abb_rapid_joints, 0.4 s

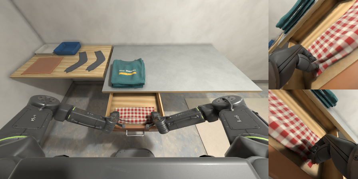R joints 63 40 -125 114 1 -67 115, 373 -139 715, 0 0 -100, 100 3 0, 1, tips 13 27 105, 18 40 105, 3 40 105, -11 40 103, -23 40 92. L joints 62 37 -124 114 2 -69 115, 376 126 715, 0 0 -100, -100 2 0, 0, tips 14 -30 105, 18 -43 106, 2 -40 106, -10 -38 102, -23 -40 92. Torso joints 739. Base. Head 0 52. Camera 128 0 1402, 61 0 -79, 0 -100 0
T_ROB_R: MoveAbsJ [62.6,39.7,-125.4,114.4,0.6,-67.4,114.7], vmax, fine, tool0;
T_ROB_R: g_MoveTo 0.6;
T_ROB_R: Set_thumb [12.9,27.1,104.7];
T_ROB_R: Set_index [18.0,40.5,105.0];
T_ROB_R: Set_middle [3.2,40.2,105.4];
T_ROB_R: Set_ring [-11.2,39.8,103.1];
T_ROB_R: Set_little [-22.8,40.2,91.8];
T_ROB_L: MoveAbsJ [62.1,37.5,-124.4,113.6,1.9,-69.0,115.0], vmax, fine, tool0;
T_ROB_L: g_MoveTo 0.0;
T_ROB_L: Set_thumb [14.2,-29.9,105.2];
T_ROB_L: Set_index [18.4,-43.4,105.9];
T_ROB_L: Set_middle [2.2,-40.2,105.9];
T_ROB_L: Set_ring [-10.3,-38.2,102.1];
T_ROB_L: Set_little [-22.9,-39.7,91.8];
Set_torso [738.7];
Set_base [0.0,0.0,0.0];
Set_head [0.0,51.9];

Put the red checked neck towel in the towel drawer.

T_ROB_R: MoveAbsJ [64.3,39.6,-124.8,113.2,5.2,-64.7,112.6], vmax, fine, tool0;
T_ROB_R: g_MoveTo 0.0;
T_ROB_R: Set_thumb [17.0,62.1,86.7];
T_ROB_R: Set_index [14.3,21.2,94.2];
T_ROB_R: Set_middle [4.4,30.6,99.9];
T_ROB_R: Set_ring [-10.9,38.5,102.5];
T_ROB_R: Set_little [-22.7,40.2,91.8];
T_ROB_L: MoveAbsJ [63.8,37.5,-123.8,112.8,6.3,-66.6,112.8], vmax, fine, tool0;
T_ROB_L: Set_thumb [17.5,-65.0,85.9];
T_ROB_L: Set_index [15.2,-22.9,95.7];
T_ROB_L: Set_middle [4.8,-29.4,99.9];
T_ROB_L: Set_ring [-10.3,-38.6,102.0];
T_ROB_L: Set_little [-22.8,-39.7,91.8];
Set_base [0.0,-0.1,0.0];
